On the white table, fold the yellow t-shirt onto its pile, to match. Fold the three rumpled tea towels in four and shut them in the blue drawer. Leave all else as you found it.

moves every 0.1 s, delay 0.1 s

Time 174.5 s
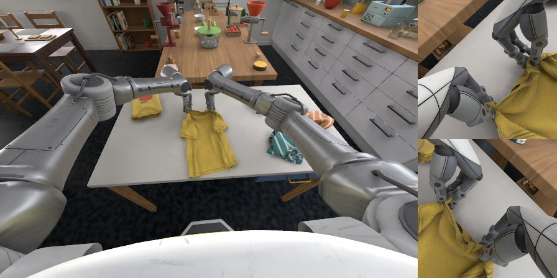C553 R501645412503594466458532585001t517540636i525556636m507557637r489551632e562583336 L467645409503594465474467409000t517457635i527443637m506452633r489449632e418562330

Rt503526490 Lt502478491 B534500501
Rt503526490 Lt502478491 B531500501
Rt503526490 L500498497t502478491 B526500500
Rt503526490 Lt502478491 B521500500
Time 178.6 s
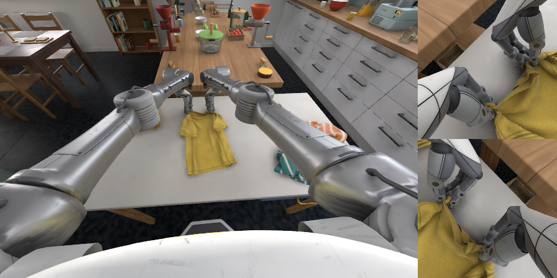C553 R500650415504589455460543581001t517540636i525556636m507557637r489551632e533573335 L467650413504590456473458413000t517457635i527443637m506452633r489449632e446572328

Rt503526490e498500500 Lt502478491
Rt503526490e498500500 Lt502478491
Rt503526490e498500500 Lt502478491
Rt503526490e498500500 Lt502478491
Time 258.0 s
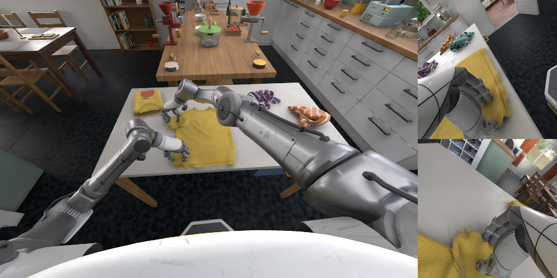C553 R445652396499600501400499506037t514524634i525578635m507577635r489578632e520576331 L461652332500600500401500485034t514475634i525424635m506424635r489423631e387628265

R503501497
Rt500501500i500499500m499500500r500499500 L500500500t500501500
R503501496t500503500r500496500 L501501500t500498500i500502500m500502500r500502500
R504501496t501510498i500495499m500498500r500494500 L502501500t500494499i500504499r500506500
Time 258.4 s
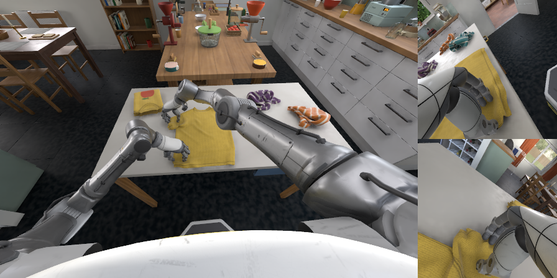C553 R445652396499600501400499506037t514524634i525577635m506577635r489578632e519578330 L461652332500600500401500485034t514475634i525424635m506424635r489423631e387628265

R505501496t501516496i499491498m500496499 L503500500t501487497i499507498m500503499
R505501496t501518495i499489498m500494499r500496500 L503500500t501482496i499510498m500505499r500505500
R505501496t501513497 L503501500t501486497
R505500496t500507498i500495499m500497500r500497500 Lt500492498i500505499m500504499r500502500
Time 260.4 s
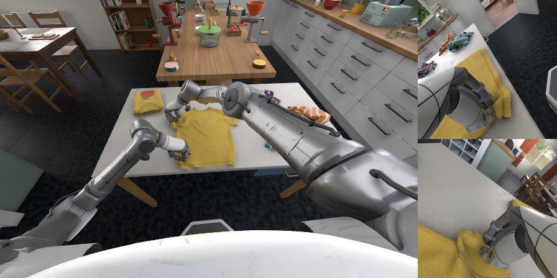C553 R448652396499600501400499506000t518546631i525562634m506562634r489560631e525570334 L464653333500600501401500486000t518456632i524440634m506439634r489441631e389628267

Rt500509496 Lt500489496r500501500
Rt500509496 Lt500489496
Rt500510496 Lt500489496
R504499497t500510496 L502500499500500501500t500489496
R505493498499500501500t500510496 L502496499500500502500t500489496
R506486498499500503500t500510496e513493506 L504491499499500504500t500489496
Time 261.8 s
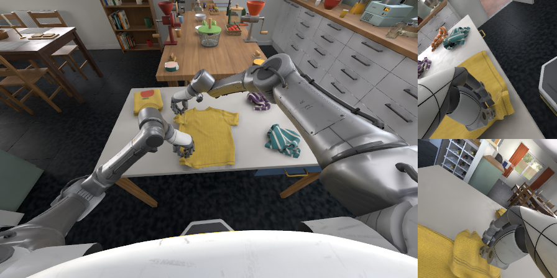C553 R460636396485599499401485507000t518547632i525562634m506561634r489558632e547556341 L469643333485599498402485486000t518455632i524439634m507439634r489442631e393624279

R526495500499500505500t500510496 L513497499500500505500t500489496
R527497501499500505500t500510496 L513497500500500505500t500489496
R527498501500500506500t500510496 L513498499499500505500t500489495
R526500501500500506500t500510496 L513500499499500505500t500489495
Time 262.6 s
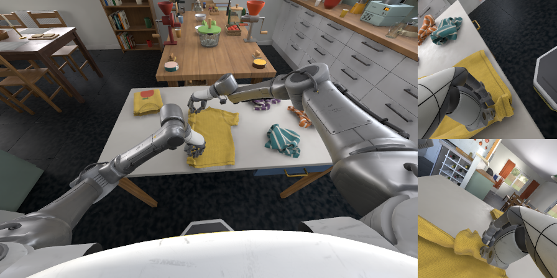C553 R482637397469595498405469507000t518547632i525562634m506561634r489558632e572564339 L479643333468595497406468486000t518455632i524439634m507440634r489442631e403620292

R516518500499500505500t500510496 L507510499500500506500t500489496r500501500e509496508
R512519499500501505500t500510496 L506510499500500505500t500489496i499509498
R510520499500500505500t500510496 L505511498500500504500t500489496
R507517499500500505500t500510496 L504510498500500504500t500489496i499509497
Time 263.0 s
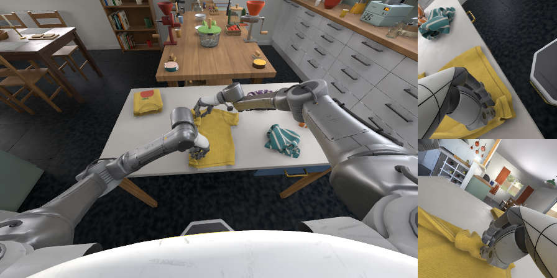C553 R487645398462593497408463507000t518547632i525562634m506561634r489558632e575571337 L482648333461592497409461486000t518455632i524440635m507441634r489443631e405619294

R504514499t500510496 L502508499500500503500t501488495i499509496m499503499r500501500
R501509498500500502500t500510496 L501504499500500502500t501487495
R500503498t500510496 L500501499t501487495i499509497
Rt500510496 Lt501488495
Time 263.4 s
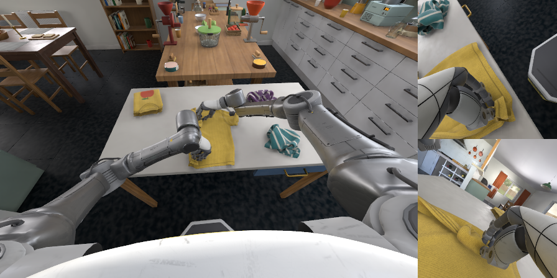C553 R488650398458591497409458507000t518547632i525562634m506561634r489558632e574579335 L482651333458590497411457486000t518455632i524440635m506441634r489444631e408619295

Rt500510496 Lt501488495
Rt500510496 Lt501488495m500503499
Rt500510496 Lt501487495
Rt500510496 Lt501487495
R499499498t500510496 L499500499t501487495i499510496r500501500
R498499498t500510496 Lt501487495
Rt500510496 Lt501487495
Rt500510496 L499499499t501487496
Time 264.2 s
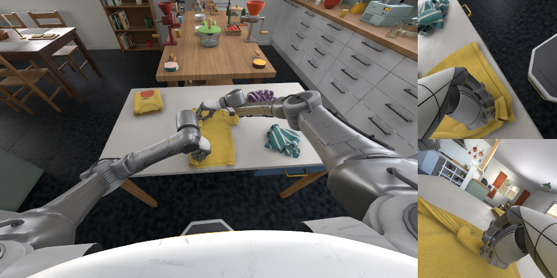C553 R488650398458591497409458507000t518547632i525562634m506561634r489558632e574579335 L482651333458591497411458486000t518455632i525440635m506442634r489445631e407620295

Rt500510496 Lt501487495
R500499499500500499500t500510496 Lt501487495m500503499
R498499499500500497500t500510496 L499499499500500497500t501487495m500504499
R495498500501500494500t500510496 L498498499500500494500t501487495
R494497501501500491500t500510496 L497498499501501491500t501487495
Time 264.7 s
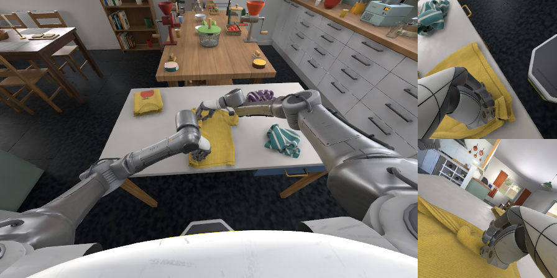C553 R487650398461592497408461507000t518547632i525562634m506561634r489558632e573577336 L482651333460592496409460486000t518454633i526440635m506442635r489445631e406620294

R494497501501500489500t500509496 L497498499501501488500t501487495
R495496501501500488500t499503499i499496499m500500499r500503500 L498497499501500487500t500493497i498506498m500500499r500497500
R496496500501500488500t498492501i499503500m500506500r500509500 L498498498501500487500t499505500i499497500m500493500r500491500
R499497500501499487500t497485502i500508501m500509501r500512500 L499498499501500488500t498513501i499491500m500489500r500489500
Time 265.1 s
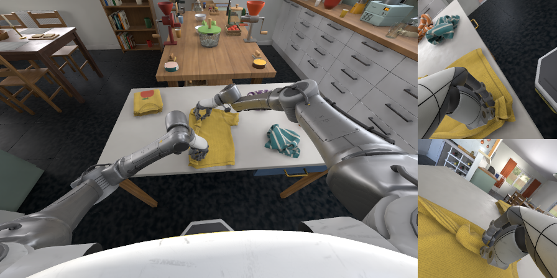C553 R486650399476597498403476507000t518546632i525562634m506561634r489560632e568569339 L482650333476597498404476486000t518455633i525440635m506441635r489443631e400623287

R502497499501498487500t497484502i500509501m500509502 L502498499501500488500t497514502i500490500m500490501
R504497499502498487500t498490502m500505501 L504498499501499487500r500492500
R506497499502498488500t499497501i500502501m500501501 L505499499501500488500t499503501i500499501m500499501r500496500
R508497499501498492500t499497500i500503500m500503500r500504500 L507499500501500492500t500503500i500497500m500497500r500495500
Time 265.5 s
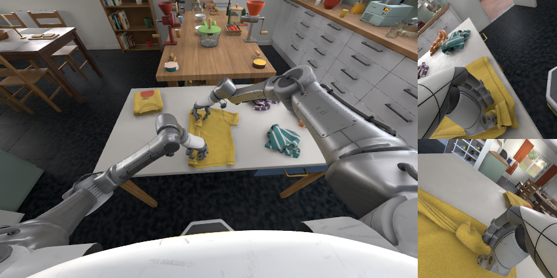C553 R487649399495600500400495504024t515530634i525571635m506571635r489571632e562560341 L484649333495600499401495486022t515468634i525430635m506430635r489432631e397626280

R509498499500498496500t499497500i500504500m500504500r500505500 L508499500t499504500i500496500m500496500r500495500
R511499500 L510499500500500499500
R512499500 L510499500
R513499499500499500500t500499500 L511499500
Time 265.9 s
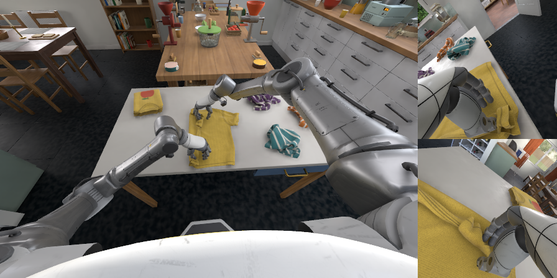C553 R492649399500600500400500502031t515527634i525575636m506574635r489575632e563559341 L487649333500600499401500486029t515472635i525427635m506427635r489426631e399627280

R513499499 L511500500
R514500498500499500500 L512500499
R515499499 L512500499
R514499499500499500500 L512499500
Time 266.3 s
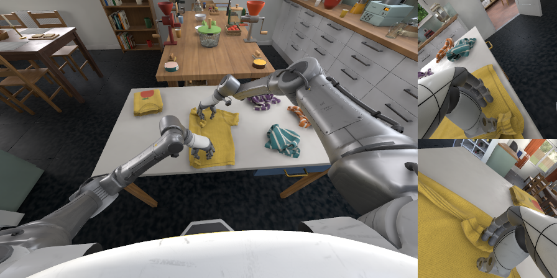C553 R496649400500600500400500501032t515527634i525575636m506575635r489576632e566558340 L492650333500600499401500486030t515472635i525426635m506426636r489426631e402627282

R513499499 L511499500e511504503
R511499499 L508499500
R508499499 L506500499
R504499499 L503499499
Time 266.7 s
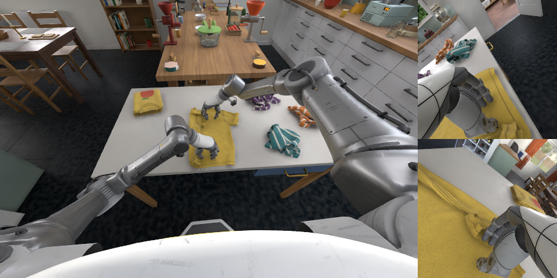C553 R502649400500600500400500500032t515527634i525575636m506575635r489576632e570558340 L496649334500600499401500486030t515472635i525426635m506426636r489426631e407628283

L501499499
hold
hold
hold
R504489498500498500500t500497500i500502500m500502500r500502500 L503493499t500501500i500498500m500498500r500498500
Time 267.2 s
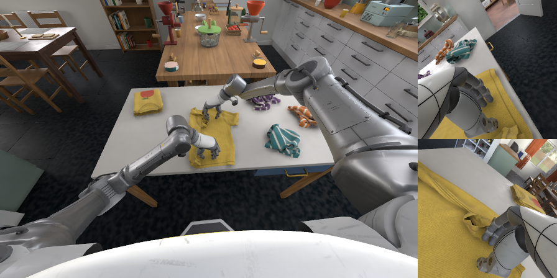C553 R503649400500600500400500500032t515527634i525575636m506575635r489576632e570558340 L497649334500600500401500486030t515472635i525426635m506426636r489426631e407628283

R509480498i500503500m500503500r500503500 L507485500t500502500
R517475499500497500500 L513480500501500500500
R523476499500496500500 L518480500
R527480499500496500500 L521483501500501500500
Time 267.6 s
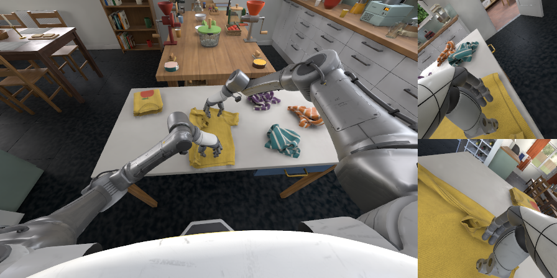C553 R508641400500600500400500496037t514524634i525578636m506577635r489578632e576551339 L501643334500600500401500486033t514474634i525425635m506425636r489424631e411626288

R530485499500497500500e515491497 L523487501500502500500
R534490499e516492496 L525490501500503499500
R536492499499498500500e517496495 L526491501500503499500
R537493499499497500500 L526493500501502500500
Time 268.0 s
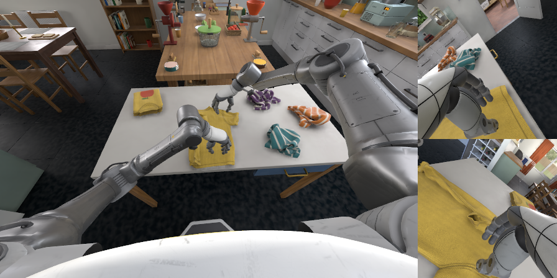C553 R522636400500600500400500492038t514524634i525578636m506578635r489579632e584546337 L511638335500600500401500489033t514474635i525424635m506425636r489424631e419624295

R535495499500497499500 L525495500501502500500
R528496500500498499500 L520497500500502500500
R520499499 L514498500e507492508
R510499498 L506499499e501494506
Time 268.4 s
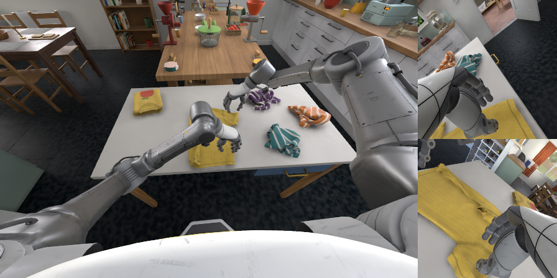C553 R534634400500600501401500489038t514524634i525578636m506578635r489579632e589546335 L520637335499600500400499492033t514474635i525424635m506425636r489424631e425622298

hold
hold
R499499499
L500499499
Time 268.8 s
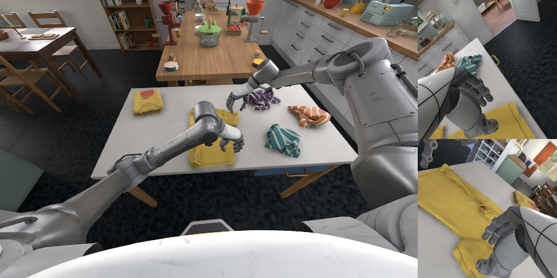C553 R537634400500600500401500489038t514524634i525578636m506578635r489579632e591546334 L522637335500600500400500492033t514474634i525424635m506424636r489424631e426621300

R499499498t500499500i500501500m500501500
R493498497t499495500i500504500m500504500r500504500
R486498495t499492500i500507500m500508500r500508500
R478499493t498490500i500509500m500510500r500510500
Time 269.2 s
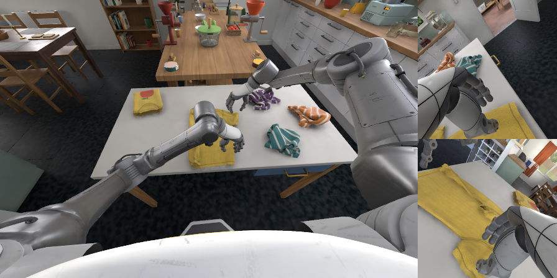C553 R535634400500600500401500489043t514521634i525580636m506580635r489581632e589545335 L522637335500600500400500492033t514474635i525424635m506424636r489424631e426621300

R473499493i500507500
R472499493500501500500
R473499492
R473499492
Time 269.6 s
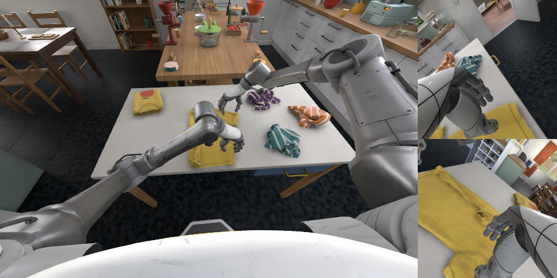C553 R525634397500600500401500490059t512513634i525588636m506589635r489589632e586544336 L522637335500600500400500492033t514474635i525424635m506424636r489424631e426621300

R474500493501501501500
R474500493
R475500493500501500500
R475500493
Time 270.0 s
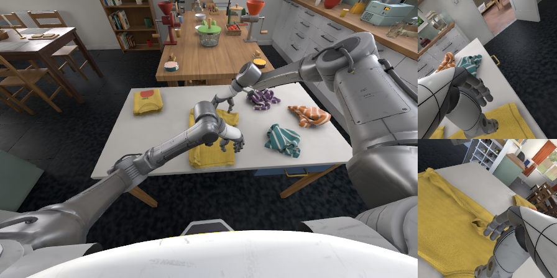C553 R513635394500600500400500491060t512513634i525588636m506589635r489589632e581544338 L522637335500600500400500492033t514474634i525424635m506424636r489424631e426621300

R475500493500501500500
R475501494
R476501494
R475505494
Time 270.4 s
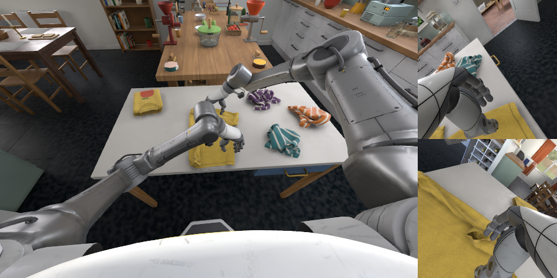C553 R503635392500600500400500492060t512513634i525588636m506589635r489589632e575544339 L522637336500600500400500492033t514474635i525424635m506424636r489424631e426621300

R475509494
R478513494
R483517496
R491522497
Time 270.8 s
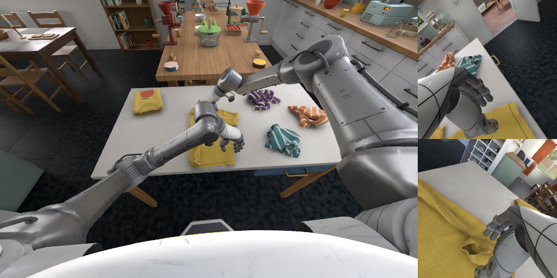C553 R494640390500600500400500492060t512513634i525588636m506589635r489589632e569549340 L522637335500600500400500492033t514474635i525424635m506424636r489424631e426621300

R498526498
R505519499
R510510499
R519502501
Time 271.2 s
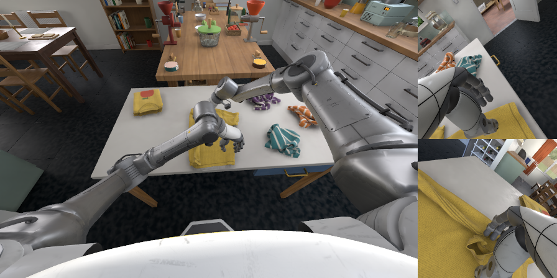C553 R494649390500600500400500492060t512513634i525589636m506589635r489589632e569555340 L522637335500600500400500492033t514474635i525424635m506424636r489424631e426621300

R527500501
R530499501
R528500500
R526500501
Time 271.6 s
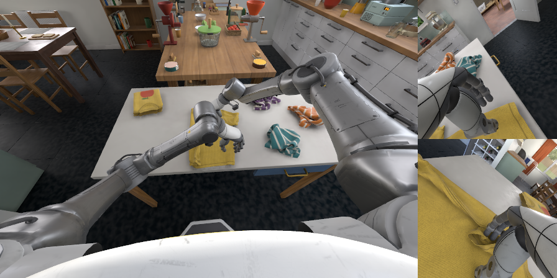C553 R503650391500600500400500492060t512513634i525589636m506589635r489589632e575555339 L522637335500600500400500492033t514474634i525424635m506424636r489424631e426621300

R525499501e511499497
R523499501
R521499501
R516500500
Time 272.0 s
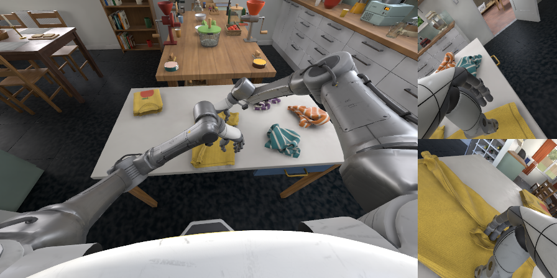C553 R515650392500600500400500492060t512513634i525589636m506589635r489589632e583554337 L522637336500600500400500492033t514474635i525424635m506424636r489424631e426621300

R511499500
R505499499
hold
hold
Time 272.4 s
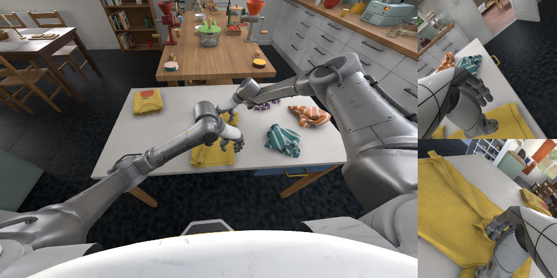C553 R519650392500600500400500492060t512513634i525589636m506589635r489589632e584554337 L522637336500600500400500492033t514474635i525424635m506424636r489424631e426621300

hold
hold
R504491503500499500500t501504500i500499500m500498500r500498500
R510484507500497500500t501507500i500495500m500495500r500495500
R517480511500495500500i500492500m500492500r500491500
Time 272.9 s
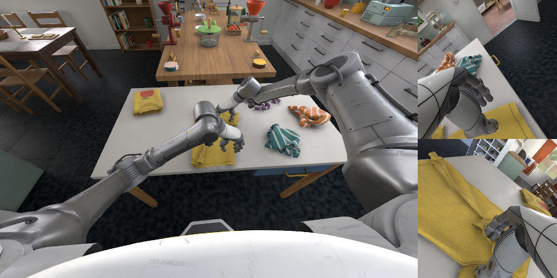C553 R521648394500600500400500491057t513515634i525588636m506588635r489588632e585554337 L522637335500600500400500492033t514474635i525424635m506424636r489424631e426621300

R522481513500494500500t501505500m500495500r500495500
R524484515500493499500t501504500i500495500m500495500r500494500
R524489513500492499500t501504500i500496500m500496500
R520494510500494500500m500499500r500495500
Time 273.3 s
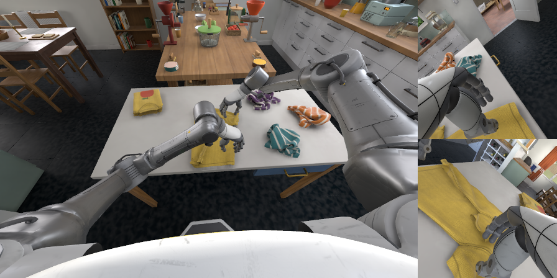C553 R530641400500600500402500481043t514521634i525580636m506581635r489580632e584553337 L522637336500600500400500492033t514474634i525424635m506424636r489424631e426621300

R515497506500496500500t501510498i499493499m500497499r500498500
R508498502t500501500i500498500m500499500r500500499
R502498500500499499500i500501500
Rr500501500
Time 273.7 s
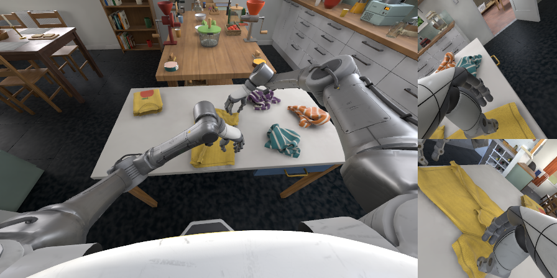C553 R536640402499600500403499476035t514526634i525576635m506578635r489578631e583556337 L522637335500600500400500492033t514474635i525424635m506424636r489424631e426621300

hold
L499499500t500501500i500499500m500499500r500499500
L496498502500497500500t499504500i500496500m500496500r500496500
L491496505500493499500t499507500i500492500m500492500r500492500
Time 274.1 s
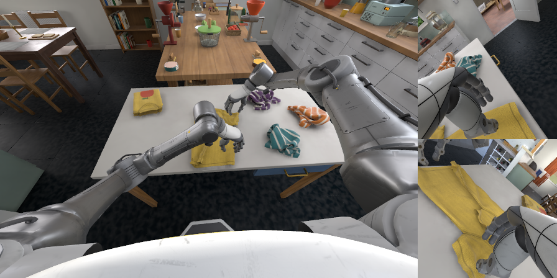C553 R536640403500600500403500475038t514524634i525578636m506578635r489578632e583556337 L522636336500600500400500492034t514475634i525424635m506424636r489423631e426621300

R499499498 L487495509500489499500t498510500i500490500m500490500r500490500
L485495512500486500500t498511500i500489500m500489500r500489500
L484495514501485500500t498511499i500489500m500489500r500489500
L484495515501484500500t498511499i500489500m500489500r500489500
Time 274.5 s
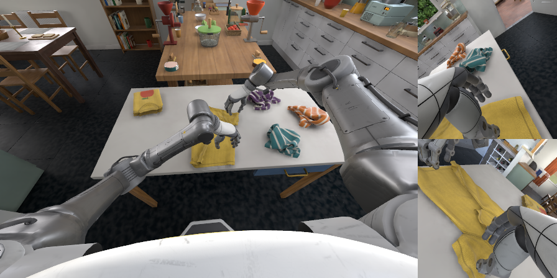C553 R536640403500600500403500475038t514524634i525578636m506578635r489578632e583556337 L517635340500600500403500474058t513486635i525412635m506412636r489411632e424622298

L484496515500484500500t499509500i500492500m500491500r500491500
R499500498 L485496515500485500500t499506500i500495500r500495500
L486497516500485500500
R499500498501500499500 L486497516500485500500
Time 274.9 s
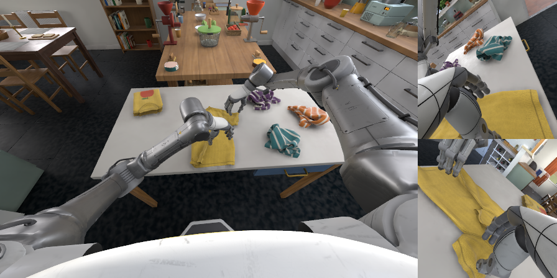C553 R536641402500600500403500475038t514524634i525578636m506578635r489578632e583556337 L510633348501600500413501450079t511497634i525402636m506401636r489401632e422624296

L487498516500485501500
L487498517501484501500t500502500i500498500m500498500r500498500
R500499499 L488498518501484500500t499506500i500494500m500494500r500494500
L488499518501485500500t499509500i500491500m500491500r500491500
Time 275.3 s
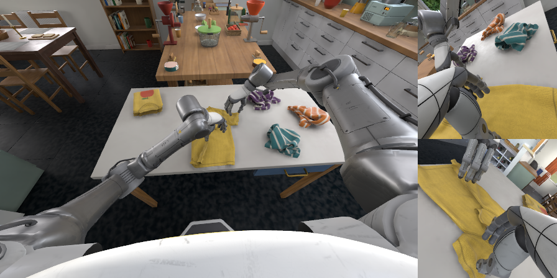C553 R536641403501600501403501476038t514524634i525578636m506578635r489578632e583556337 L505633355501600500425500434081t511498634i525400636m506400636r489400632e422624295

R499500498 L488500520501485500500t498510500i500491500m500490500r500490500
L488500521501485500500t499508499i500492499m500492499r500492500
L489500522501484500500e502494506
R500499498 L489501523501484500500m500498500e497489511
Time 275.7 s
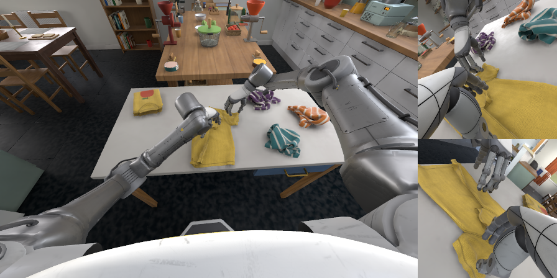C553 R536641403501600501403501475038t514524634i525578636m506578635r489578632e583556337 L500633366501600500445501417103t509510633i525388635m506388635r489388632e424624296

R499500498 L489501525501485500500e499490510
R499501498 L488501525501485500500
L489502524501485500500
R500500498 L490503524501485500500e504491510
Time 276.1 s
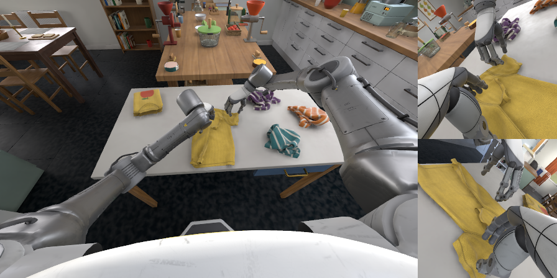C553 R536642402501600501403501475038t514524634i525578636m506578635r489578632e583557337 L495635377501600501465501406103t509510633i525387635m506388635r489387632e425621299

R500501498 L491503524501485500500e500487514
L491504523501484500500e503488512
R499502498 L492505520501484500500e505489511
R499502498 L493505518501485500500e504488511
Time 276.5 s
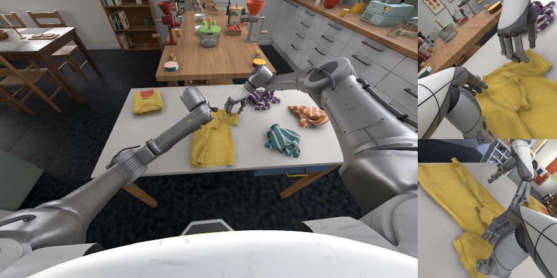C553 R536643402501600501403501476038t514524634i525578636m506578635r489578632e583557337 L492637386500600501485501401103t509510633i525387635m506388635r489387632e426617303

R499503498 L494506516501485500500e506490510
R499503498 L495507515501486500500e506490509
R499509498 L496515511501491500500e501492507
R499513498 L496522508e499498502
